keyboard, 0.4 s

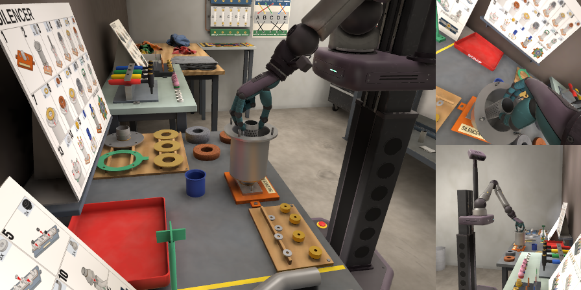R 91 285 735, 0 100 0, -99 0 -11, 30, tips 16 23 124, 24 69 125, 6 68 125, -10 43 56, -22 42 51. Base. Camera 469, 1 42 91, 100 -2 0

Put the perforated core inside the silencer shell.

> f1 x15 thumb -1 0 0
